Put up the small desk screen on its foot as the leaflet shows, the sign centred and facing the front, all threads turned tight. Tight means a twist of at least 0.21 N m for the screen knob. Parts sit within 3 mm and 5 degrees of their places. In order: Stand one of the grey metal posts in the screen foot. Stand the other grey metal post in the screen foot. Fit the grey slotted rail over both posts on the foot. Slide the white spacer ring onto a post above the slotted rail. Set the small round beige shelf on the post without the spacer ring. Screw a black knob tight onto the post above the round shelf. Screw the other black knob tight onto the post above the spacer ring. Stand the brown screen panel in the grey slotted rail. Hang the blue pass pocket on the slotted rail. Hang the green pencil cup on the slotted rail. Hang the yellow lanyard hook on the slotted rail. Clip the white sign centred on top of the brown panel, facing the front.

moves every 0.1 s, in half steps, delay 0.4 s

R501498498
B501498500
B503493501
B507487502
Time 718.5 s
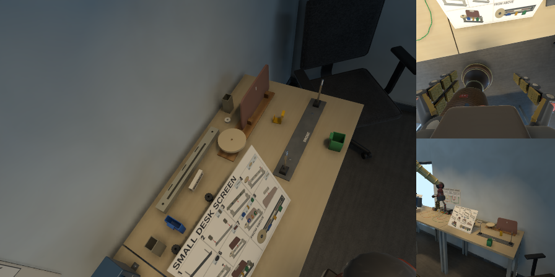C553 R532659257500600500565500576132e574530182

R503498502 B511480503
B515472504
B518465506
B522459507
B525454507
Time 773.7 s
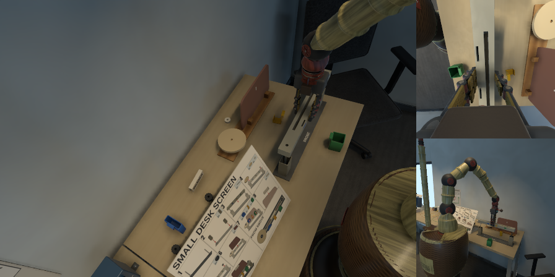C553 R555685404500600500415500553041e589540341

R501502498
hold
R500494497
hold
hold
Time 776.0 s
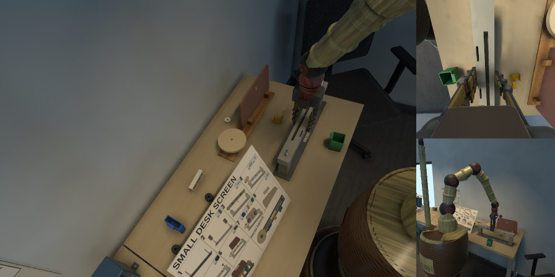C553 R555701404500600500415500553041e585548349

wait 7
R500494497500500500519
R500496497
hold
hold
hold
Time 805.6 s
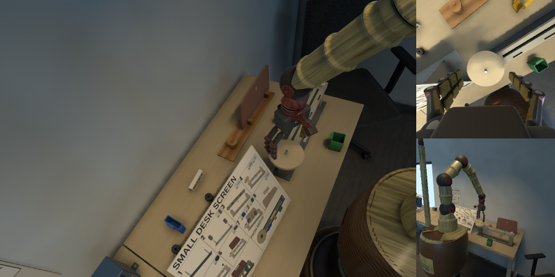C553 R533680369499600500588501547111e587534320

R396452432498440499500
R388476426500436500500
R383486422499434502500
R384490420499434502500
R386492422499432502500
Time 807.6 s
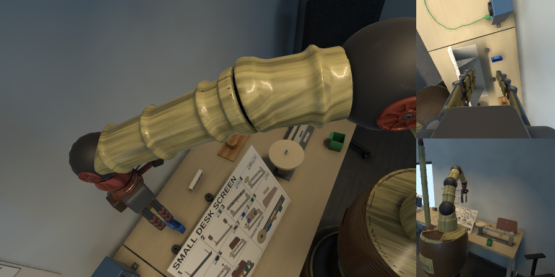C553 R439649305501600500428501569055e537552300

R504638501
R504632501499500502500
R504622501
R503602500
R504580501
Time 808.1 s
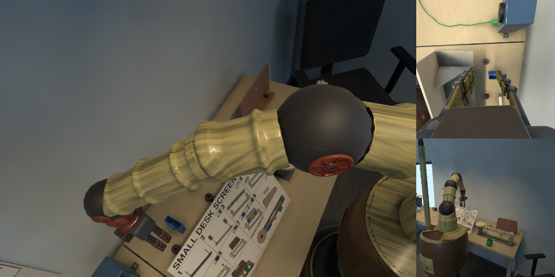C553 R429682298501600500415501553055e524567298

R504556501
R506536499
R503514500
hold
hold
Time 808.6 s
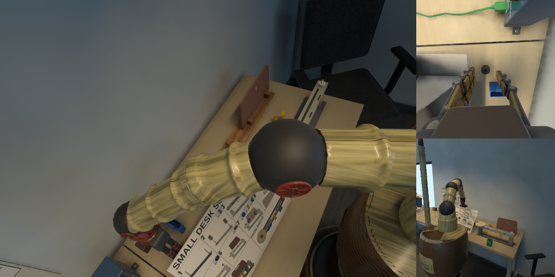C553 R428710298501600500415501553055e516582299

hold
R502498501
hold
hold
hold
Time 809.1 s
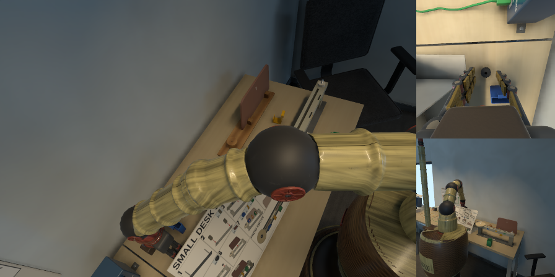C553 R429716298500600500415500553055e515584299

hold
hold
R504494501
hold
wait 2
R507510503500500500494
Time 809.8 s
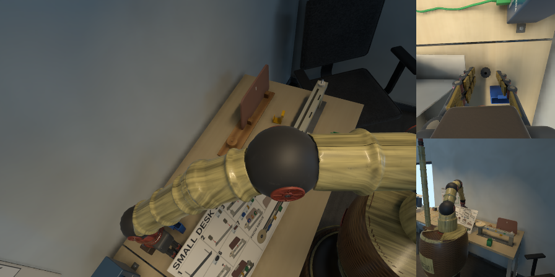C553 R429716298500600500415500553055e515585299

R508524506
R509536507
R505534507
R505526504
R504518501
hold
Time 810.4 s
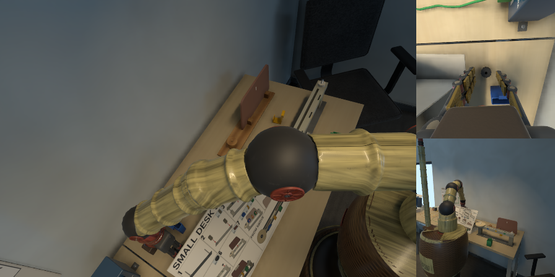C553 R429717298500600500415500553055e514586299

R503500500
hold
hold
R502496501500500500472
hold
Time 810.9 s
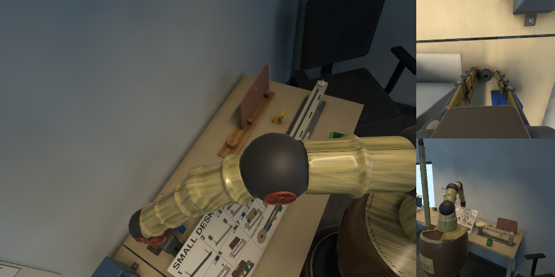C553 R430725299501600500415501553049e513590299

hold
hold
hold
hold
hold
hold
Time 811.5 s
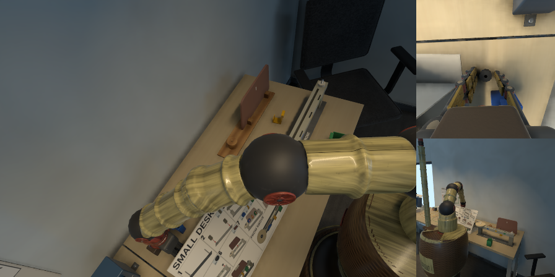C553 R430725299501600500415501553043e512590299

hold
hold
R503472500
R503442500
R502404501
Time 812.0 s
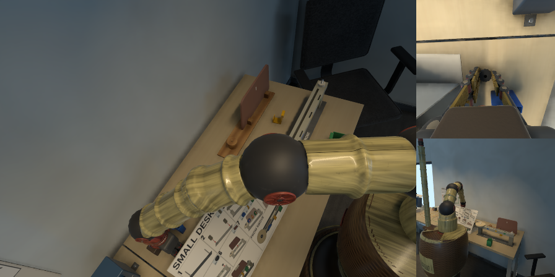C553 R430725299501600500415501553030e513590299

R504382501
R502364501
R502358501
R502356501
R503356502
R506354505501498498500
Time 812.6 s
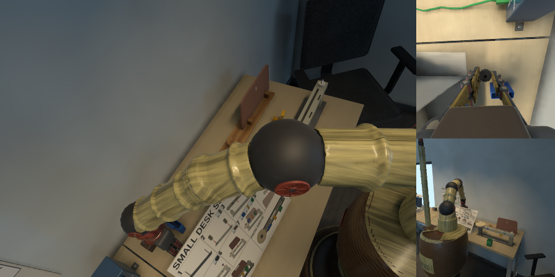C553 R430710299500600500415500553030e517580299

R517356511501496498500
R540366524501490498500
R564382541498484499500
R589414558498476499500
R608442570500470497500
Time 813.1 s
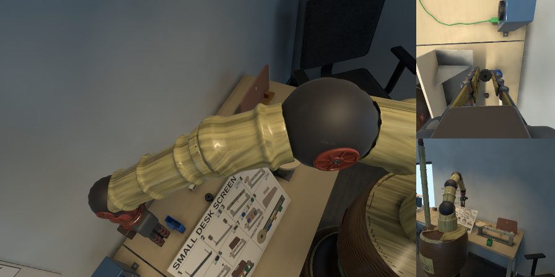C553 R430678300500600500415500553030e527563299

R618470576500468497500
R620482578501468498500
R621488579501466498500
R621488579502466497500
R621488579501466496500
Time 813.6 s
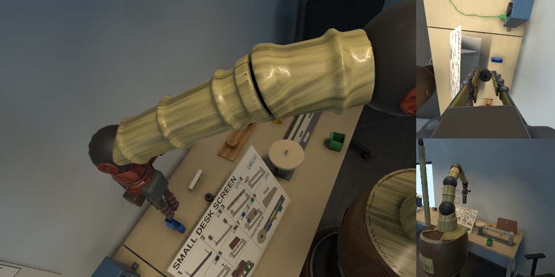C553 R447650311499600500408500538030e546545303

R621490579500468497500
R623490580501468498500
R623490580501466498500
R623488580502466497500
R621490579502466497500
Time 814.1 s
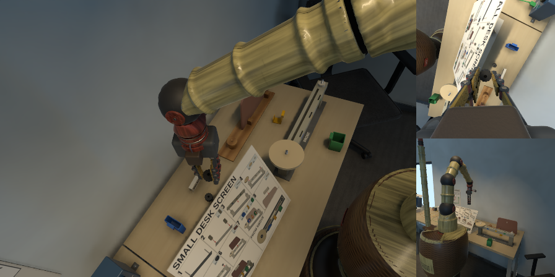C553 R476647330499600500401499510030e569534308

R621494579502466497500
R620504578501468498500
R614528575500470497500
R603556567501472496500
R577586548502478497500
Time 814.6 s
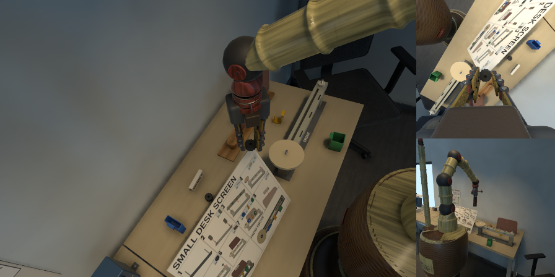C553 R505645350499600500402499482030e590528308

R547598530504486498500
R524594512
R510576503501498498500
R506552499
R503532500
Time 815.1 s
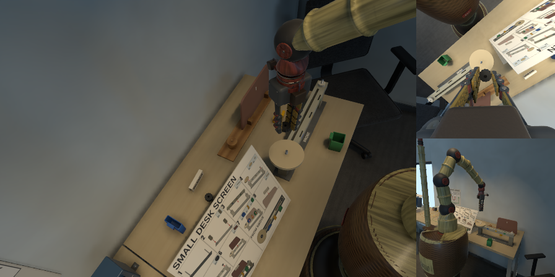C553 R529652366500600499409499460030e597528310

R503512500
hold
hold
hold
hold
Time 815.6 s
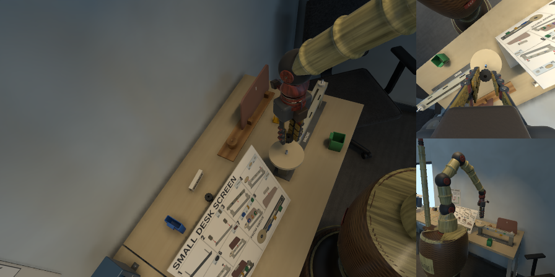C553 R533672369501600500410501456030e590532317

R501498498
R501500498
hold
hold
hold
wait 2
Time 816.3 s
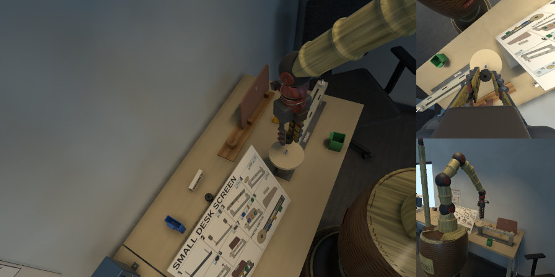C553 R533673369501600500410501456030e590532317

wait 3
R501514498
R501530498
R502544497
R503544500499500502500
R504538498
R503526500
R501512498
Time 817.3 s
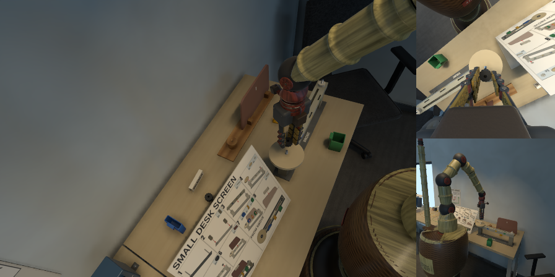C553 R533677369501600500410501456030e588534319

hold
hold
R503496500
hold
R503500500
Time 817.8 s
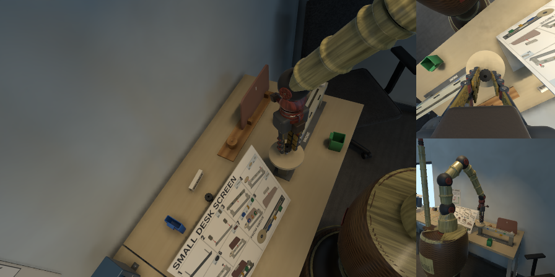C553 R533685369500600499410500456030e584537323

R503504500
R503508500
R500508500
R501508498
R503508500
R503508500
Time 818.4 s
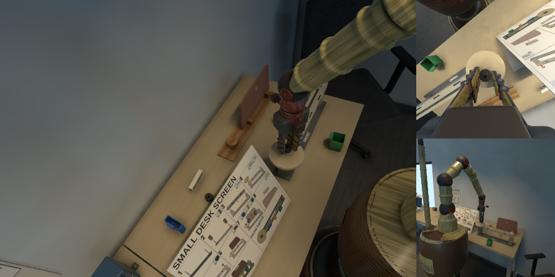C553 R533686369500600499410500456030e583537323

R503508500
R501506498
hold
hold
R501500498500524500500
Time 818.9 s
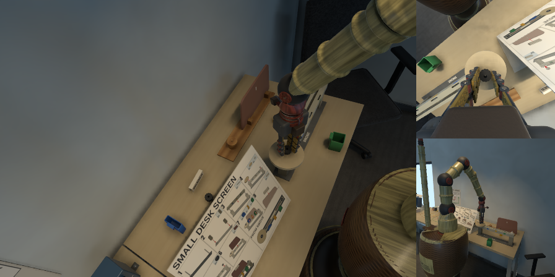C553 R533689369500600499410500456030e582538325

R501500498500550500500
R501500498500580500500
R501500498500602500500
R501500498500614500500
R501500498501618498500
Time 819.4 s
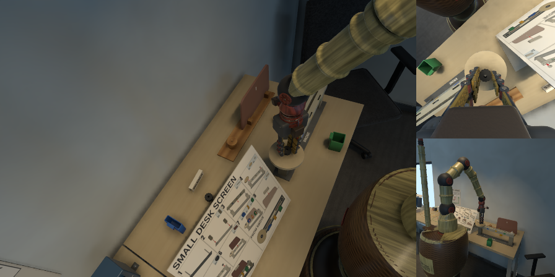C553 R533690369501600499406500465030e581539325

R501500498501618498500
R501500498501618498500
R501500498500618500500
R501500498500618500500
R501500498500618500500
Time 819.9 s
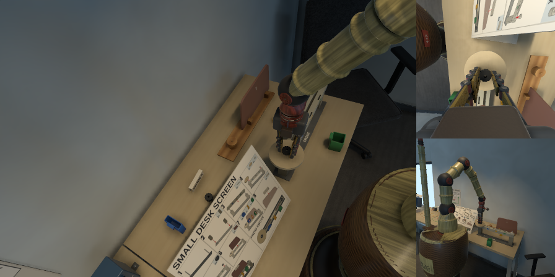C553 R533690369500600499414500551030e581539325

R501500498500618500500
R501500498500618500500
R500500497500618500500
R500500497500616500500
R500500497500616500500
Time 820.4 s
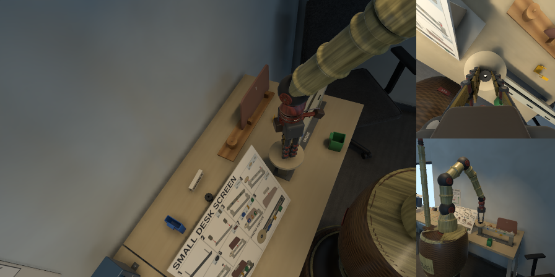C553 R534690369500600500498500600030e581539325

R500500497500618500500
R500500497500618500500
R498500499500618500500
R498500499500618500500
R498500499501618498500
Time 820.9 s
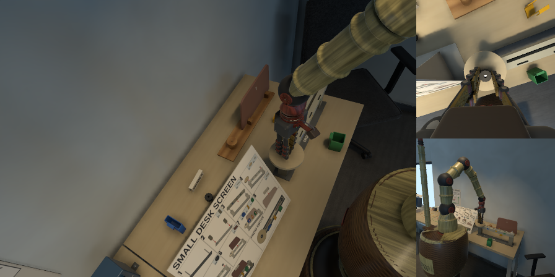C553 R534690369500600499583500555030e581539326

R498500499501618498500
R498500499500618500500
R498500499500618500500
R498500499500618500500
R500500500500618500500
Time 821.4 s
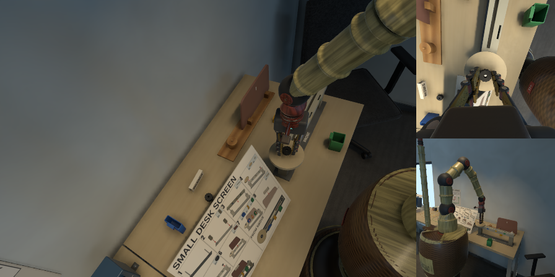C553 R534690369500600500591500458030e581539326

R500500500500618500500
R500500500500614500500
R500500500500596500500
R500498500500572500500
R500498500500540500500
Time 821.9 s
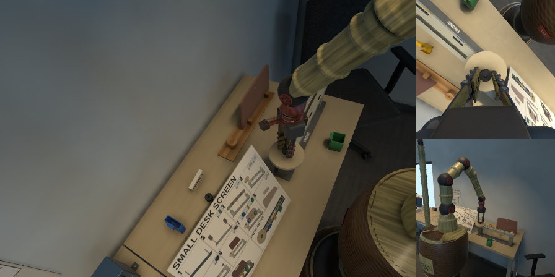C553 R534690369500600500512500401030e581539326

hold
hold
hold
R503498500
hold
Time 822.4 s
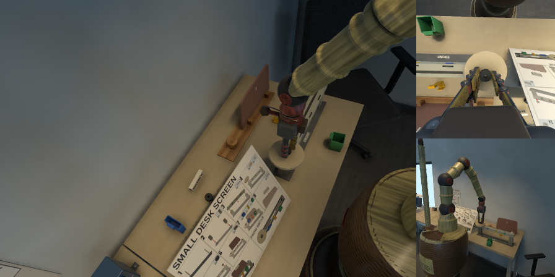C553 R534690369501600499452500412030e581539326

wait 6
R501498498500500500513
R500498500
hold
R500498500500498500500
R500498500500494500500
R503498500500488500500
R503498500500470500500
R504498498499450502500
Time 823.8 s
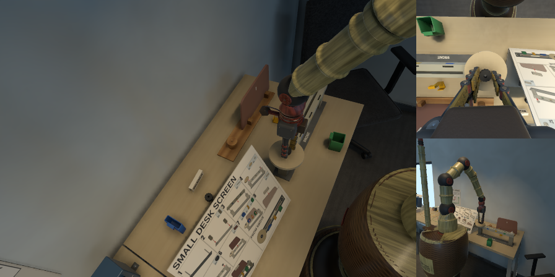C553 R533690369501600499452500412033e581539326

R501498498499420502500
R503496500499398502500
R503496500502386501500
R503496500502384501500
R501498498500382500500
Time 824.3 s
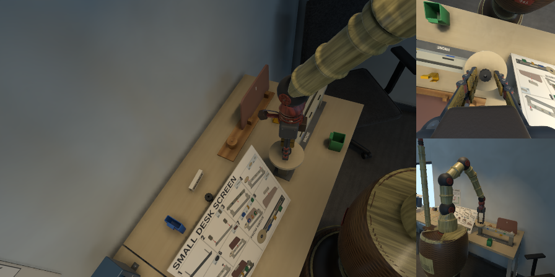C553 R533690369501600499471499404043e581539326

R503498500499382502500
R503498500499382502500
R503496500500384500500
R503496500500382500500
R500498500500382500500
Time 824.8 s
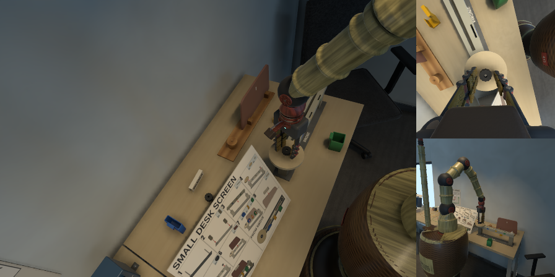C553 R533690369500600500569500428043e581538325

R503498500500382500500
R503498500500384500500
R503496500499384502500
R501496498499384502500
R502496501500382500500
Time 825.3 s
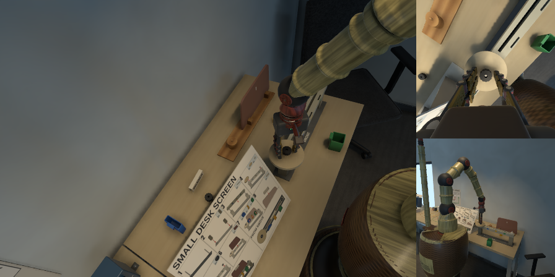C553 R533690369500600500598500521043e581538326

R503498500500382500500
R503498500500382500500
R501498498500382500500
R501498498500382500500
R503498500499384502500
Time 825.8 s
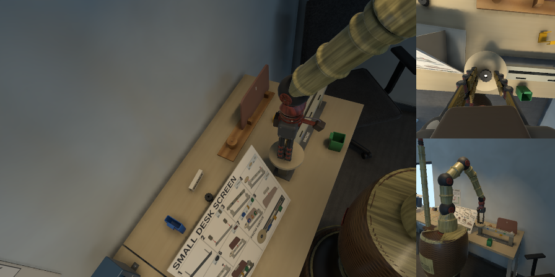C553 R533690369500600499533500594043e581538326

R503496500499384502500
R503496500499384502500
R501496498502382501500
R503498500502382501500
R503498500500382500500
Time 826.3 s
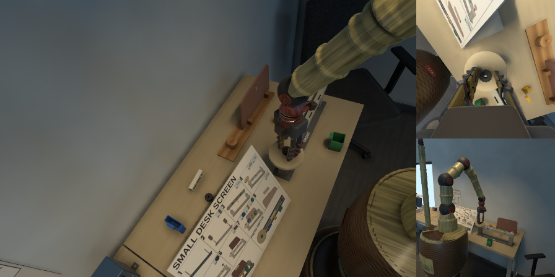C553 R533690369501600499445501583043e581539326

R503498500500386500500
R500496500499406502500
R501496498499430502500
R503496500500462500500
R503498500500484500500
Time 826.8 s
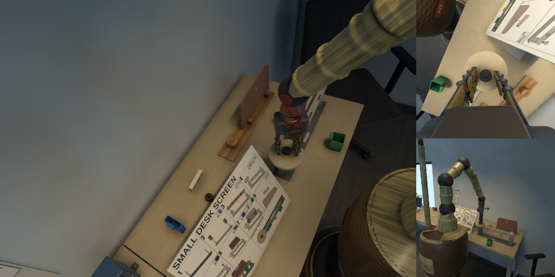C553 R534690369501600500401501486043e581538326

hold
hold
hold
R503498500500502500477
hold
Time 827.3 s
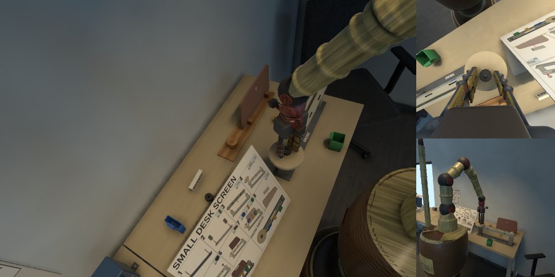C553 R534690369500600499416500446043e581538326

R501496498500502500500
R501496498500504500500
R503496500500506500500
R503498500500512500500
R503498500500530500500
R503498500500550500500
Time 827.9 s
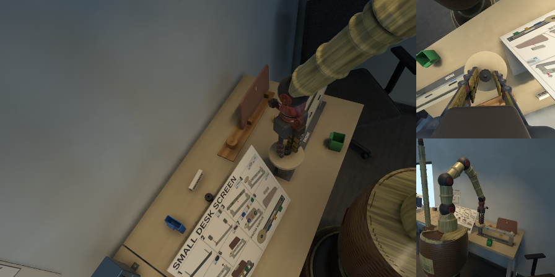C553 R533690369500600499415500447035e581539326

R503498500500580500500
R503498500501602498500
R503498500501614498500
R503498500501618498500
R501498498500618500500
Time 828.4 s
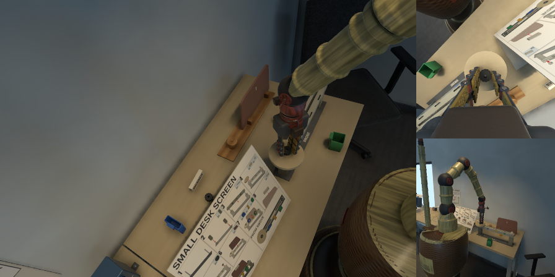C553 R533690369500600499404500471030e581538326

R501498498500618500500
R501498498498618499500
R501498498498618499500
R501498498501618498500
R501498498498618499500
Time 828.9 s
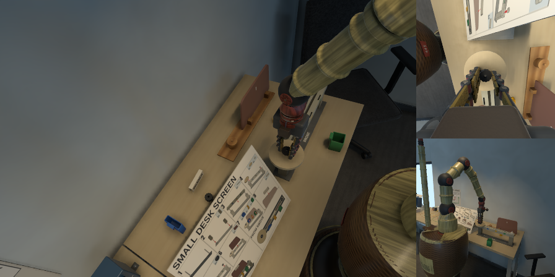C553 R533690369500600500424500565030e581538326

R501498498500618500500
R501498498500618500500
R501498498500618500500
R501498498500618500500
R501498498500618500500
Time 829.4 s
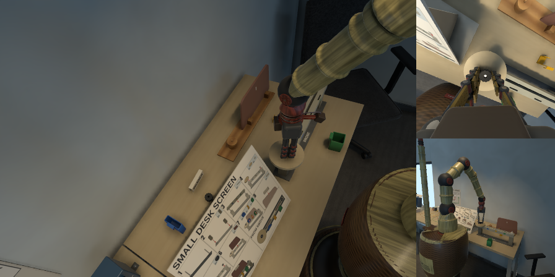C553 R534690369500600500516500599030e581538326

R501498498500618500500
R501498498500618500500
R501498498500618500500
R501498498500618500500
R501498498501618498500
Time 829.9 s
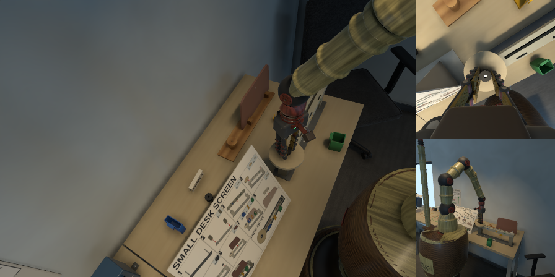C553 R534690369500600499593500538030e581538326

R501498498501618498500
R501498498498618499500
R500498500498618499500
R500498500500618500500
R500498500500618500500
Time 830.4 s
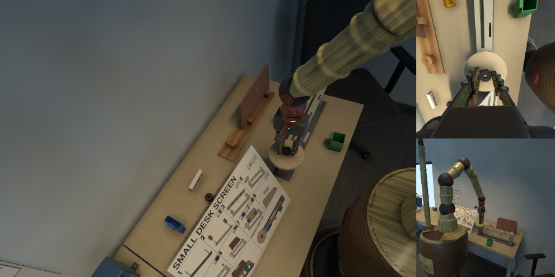C553 R534690369500600500580500440030e581538326

R500498500500614500500
R500498500500594500500
R501498498500570500500
R501498498500540500500
hold
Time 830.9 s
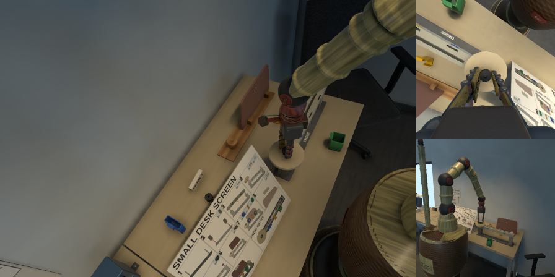C553 R534690369500600500491500400030e581538326

hold
hold
R503498500500500500513
hold
R503498500500498500500
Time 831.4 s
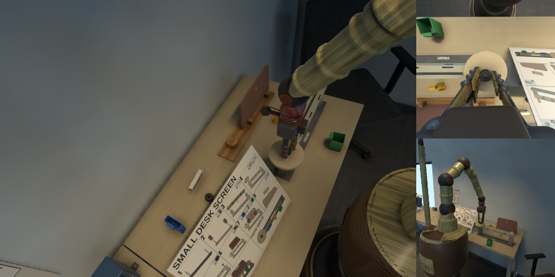C553 R534690369500600500450500413030e581538326

R503498500500496500500
R501498498500494500500
R500498500500488500500
R502496501500470500500
R503496500500448500500
R503496500500420500500
R501498498499398502500
R501498498499386502500
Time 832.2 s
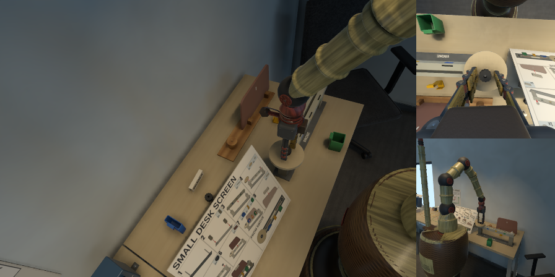C553 R533690369500600500456500410043e581538326

R503498500500382500500
R503496500500382500500
R503496500500382500500
R503498500499382502500
R503498500499382502500
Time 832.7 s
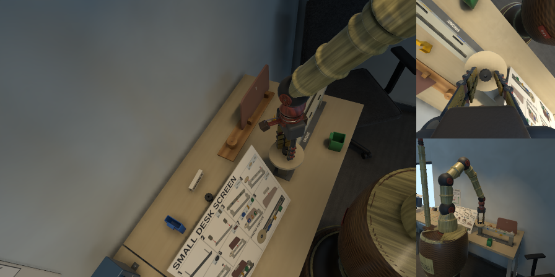C553 R533690369500600499533499406043e581538326

R503498500500384500500
R502496501500384500500
R501498498500382500500
R501498498499382502500
R503498500500382500500
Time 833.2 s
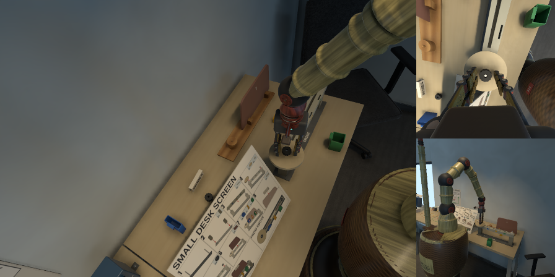C553 R534690369500600499598500480043e581538326

R502496501500382500500
R503496500500382500500
R501498498499382502500
R503498500499382502500
R503498500500382500500
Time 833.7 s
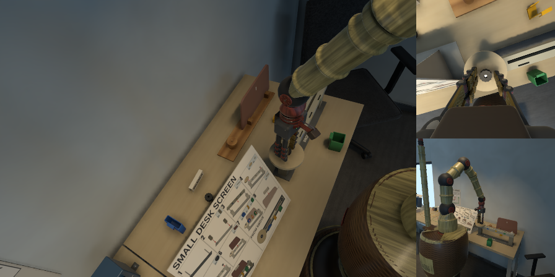C553 R534690369500600499575500566043e581538326

R503496500500382500500
R501496498500382500500
R500496500499384502500
R501498498499384502500
R503498500499382502500
